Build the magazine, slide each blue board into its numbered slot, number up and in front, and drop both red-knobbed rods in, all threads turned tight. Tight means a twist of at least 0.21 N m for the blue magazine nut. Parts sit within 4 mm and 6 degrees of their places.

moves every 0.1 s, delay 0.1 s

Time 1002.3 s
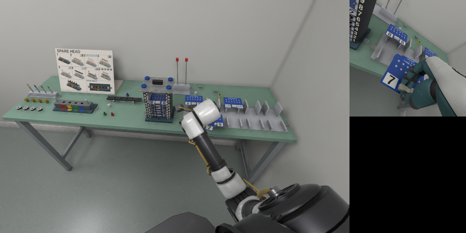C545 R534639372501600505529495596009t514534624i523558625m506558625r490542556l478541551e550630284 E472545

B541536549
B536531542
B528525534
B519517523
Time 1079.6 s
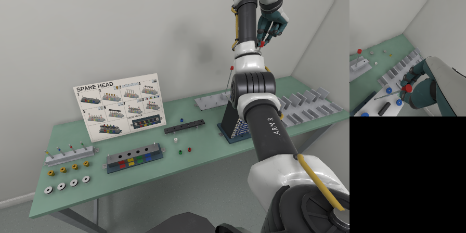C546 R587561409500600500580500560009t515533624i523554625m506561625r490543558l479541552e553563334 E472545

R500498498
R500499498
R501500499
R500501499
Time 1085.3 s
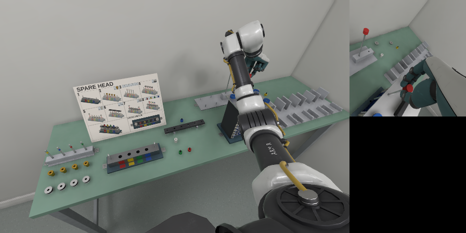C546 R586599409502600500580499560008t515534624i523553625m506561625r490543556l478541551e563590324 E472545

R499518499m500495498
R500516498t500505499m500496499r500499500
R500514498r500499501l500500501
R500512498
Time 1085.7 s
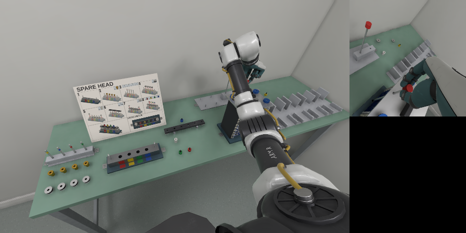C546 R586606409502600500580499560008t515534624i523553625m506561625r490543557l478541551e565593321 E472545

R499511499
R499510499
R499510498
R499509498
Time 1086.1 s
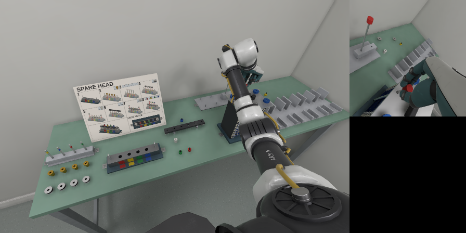C546 R586612409502600500580499560008t515534625i523553625m506561625r490542557l478541552e565596320 E472545

R499508499
R500506499
R500504498
R500502498
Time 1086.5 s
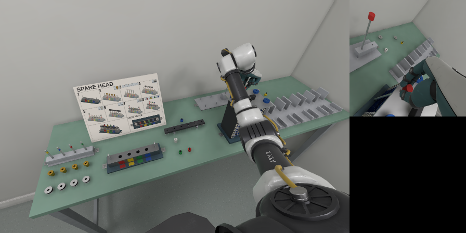C546 R586615410502600500580499560008t515534625i523553625m506561625r490542557l478541552e565597319 E472545

hold
hold
hold
Rt500503499i500499500m500498499
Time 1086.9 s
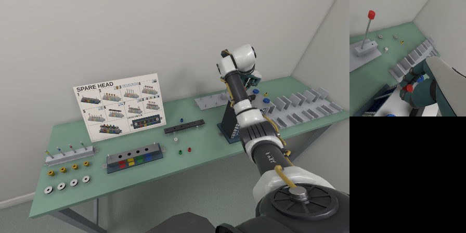C546 R586616410502600500580499560008t515534625i523553625m506561625r490542557l478541552e565597319 E472545

Rt500499500i500500501m500499500
Rt500498500i500502500m500502500
Rt500496500i500505500m500504500
Rt500490500i501516500m500511500r500500502l500500502
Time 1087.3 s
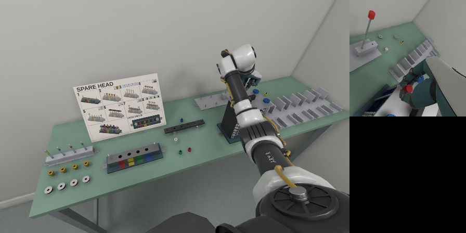C546 R586615410502600500580499560012t515532625i523554625m506563625r490542557l478541552e565597319 E472545

Rt500492500i500515500m500509500r500500503l500499504
R499498498m500504500r500500504
Rt500499500r500498506l501498504
Ri500501500r500498504
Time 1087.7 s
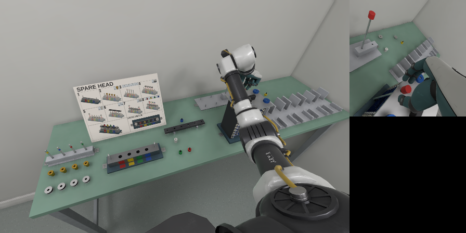C546 R586615410502600500580499560031t515524625i523569625m506571625r490542562l478540556e565597319 E472545

Rm501499500r500498503l501499503
R500498498r500500502
R501499497
R502500496500500501500r500500501
R502501496500500502500
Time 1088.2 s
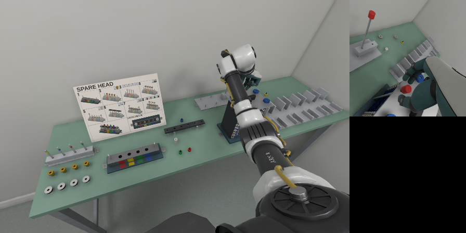C546 R587616409502600500580499560030t515524625i523569625m507570625r490541566l479539559e566597318 E472545

hold
R500499498
hold
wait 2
R500498498t500506500i500496500m500495500
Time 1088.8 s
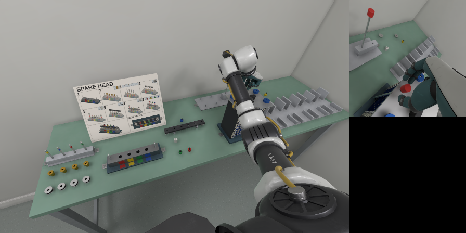C546 R587617409500600500580500560030t515524625i523569625m507570625r490540566l479539559e567597318 E472545

hold
Rt500506500i500496500m500494500
Rt500505500i500496500m500494500
Rt500505500i500496500m500494500
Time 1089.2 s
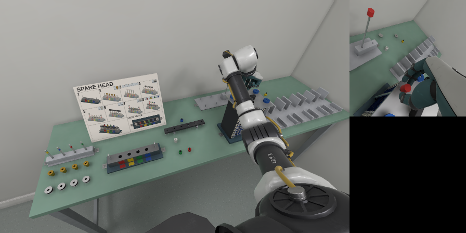C546 R587617409500600500580500560018t515531625i523565625m507563626r490540566l479539559e567597318 E472545

Rt500505500i500496500m500494500
Rt500500499i500495500m500499499
Rt500500499i500495500
Ri500495500
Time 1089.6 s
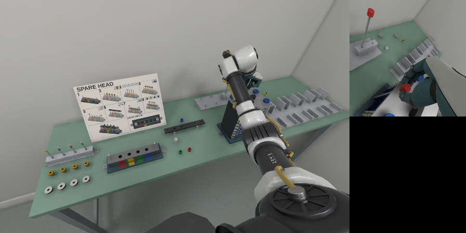C546 R587617409500600500580500560014t515531625i524559625m507561625r490540566l479539559e567597318 E472545

Ri500495500
Rt500503500i500499500
Rt501508498i499498499m499497499r500500498l500500499
Rt501510497i499498498r500500497l500500497
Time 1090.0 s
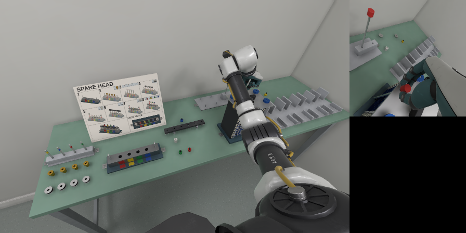C546 R587617409500600500580500560012t515532625i524557626m507561625r490540566l479539559e567597318 E472545

R499496498i499496499m499495499l501500497
R500495498t500508498i499495498r500500497
R500495499501501500500t500505499m500496499r500500497l501501498
Rl500500498
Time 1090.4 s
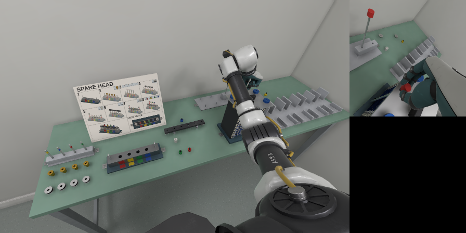C546 R587616409500600500580500560011t515533624i523557625m506560625r490540562l479539556e567597318 E472545

Rt500507498i500497499r500500497l500500498
R499498498r500501498l500501498
hold
R499498498499500500500
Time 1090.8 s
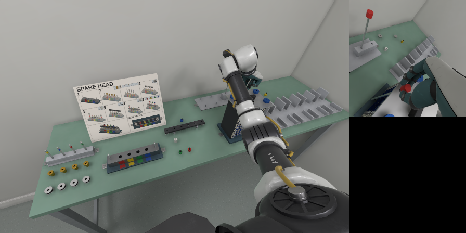C546 R587616409500600500581500559011t515533624i524557625m506560625r491541559l479540553e567597318 E472545

R499498499498500499500r499501499
R499498500497499499500
R499498500497499499500
hold
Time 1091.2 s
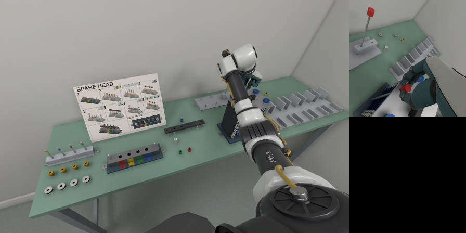C546 R587616409501600497580501560011t515533624i524557625m506560625r490541559l479541553e565596320 E472545

hold
hold
R499498498500500498500
R497498498500501496500
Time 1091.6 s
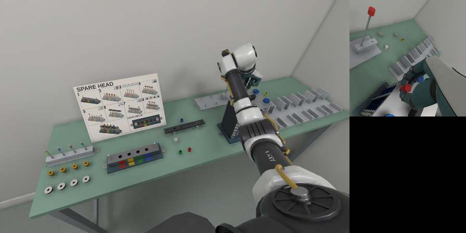C546 R587616409502600496580501560011t515533624i524557625m506560625r490541559l479541553e564596320 E472545

R497498498500500496500
R498497498501500498500
hold
hold
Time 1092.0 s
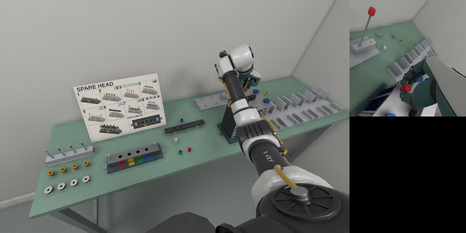C546 R587616409505600497580498559011t515533624i524557625m506560625r490541559l479541553e563597320 E472545

hold
R499499499500500499500t501506499m500496498
R499500499
R499501499
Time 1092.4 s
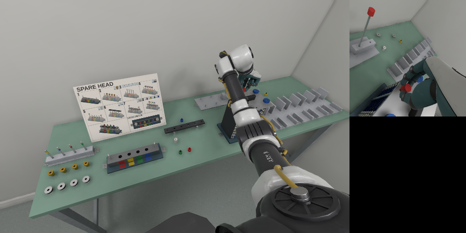C546 R586616409506600497580497559011t515532624i524556625m506560625r490541559l479541553e563597320 E472545

R500501498
R500501498
R500502498t501508498r500501499
Ri499497499m500496498l500500499
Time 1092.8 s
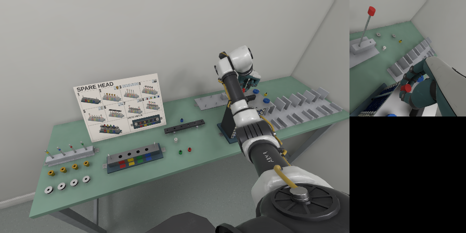C546 R587617409506600497580497559010t515532625i524556625m506559625r490542558l479541553e563597320 E472545

R499503498t501510497r500501498l500501499
Rm500495498l500501498
Ri499497499
Rr500501499
Rt500509498
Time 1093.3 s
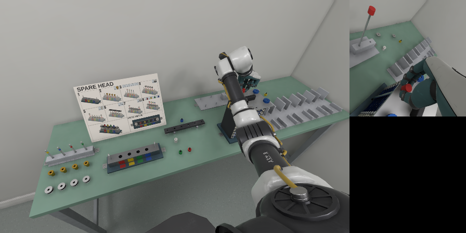C546 R587617409506600497580497559010t515533624i523556625m506559624r490543556l478542551e563598320 E472545

hold
R499500499
R499497499
R499493499
R499490498
R499490498t499506498i500498500m500496499
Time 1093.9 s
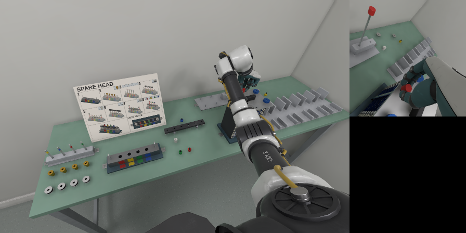C546 R586616409506600497580497559010t515533625i523556625m506560625r490543556l478542551e563597320 E472545

R500495498r500499501l500500501
R500498498
hold
hold
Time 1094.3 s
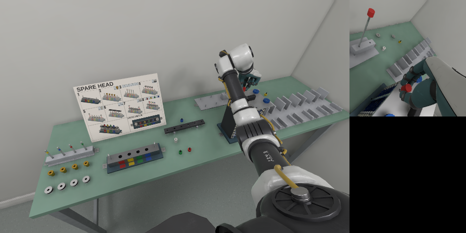C546 R587615409506600497580497559010t515533624i524556626m506560625r490542557l478542552e563597320 E472545

hold
R499499498500500499500
R499500498
R498501498501500499500
R499501498
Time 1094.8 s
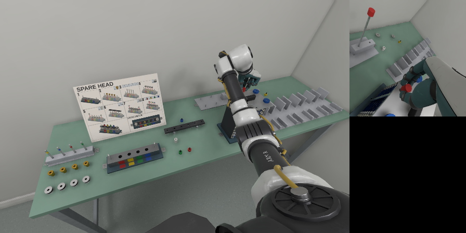C546 R586616409507600497580496559010t515533624i524556626m506560625r490542557l478542552e562597320 E472545

hold
hold
hold
R499498498500500499500
R499499498
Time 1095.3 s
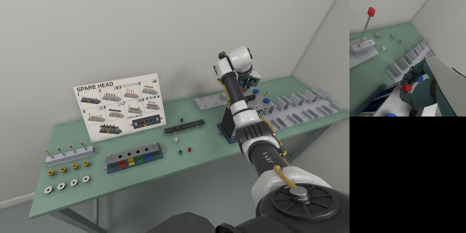C546 R586616409507600498580496559010t515533624i524556626m506560625r490542557l478542552e563598319 E472545

R498500498
R499501498
R499501498t501507498i499498499r500500501l501499501
R499501498
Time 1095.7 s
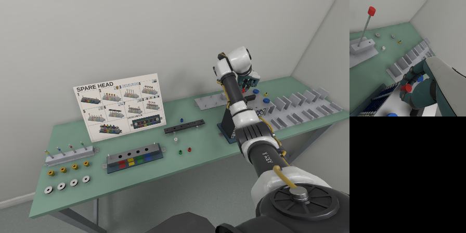C546 R586617409508600497580495559010t515533624i524556626m506560625r490542557l478542552e562598319 E472545

R499500498
hold
hold
hold
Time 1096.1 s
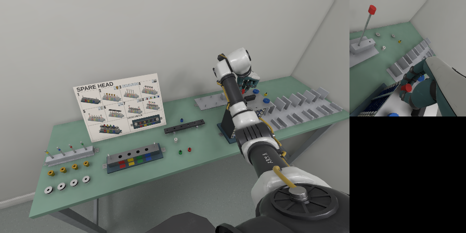C546 R586618409508600497580495559010t515533624i523557625m506560625r490542558l479541553e562599319 E472545

R499500498
R499502498
R499502498
hold
Rt500507498i499496498m500494497r500500499l500500499
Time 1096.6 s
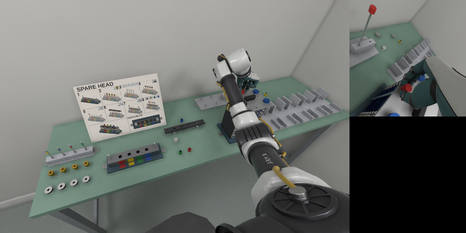C546 R586619409508600498580495559010t515533624i523557625m506560625r490542558l479541553e563599319 E472545

Rt500508498l500501499
Rr500501498
Rt500504499i500498500m500497499r500500499
Rt501500500i500500501m500500501r500500501l500499501
